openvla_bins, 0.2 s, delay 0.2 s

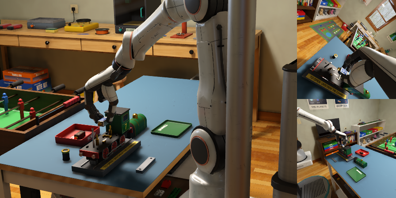R -151 62 1627, 8 90 42, -90 -12 42, 19, tips 21 47 176, 34 86 178, 9 87 178, -14 60 79, -31 59 72. Base. Camera 1482, -3 -95 -30

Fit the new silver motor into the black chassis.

128 133 129 128 128 128 7 128 128 128 128 128 128 128 127 128 128 128 128 128 128 128 128 128 128
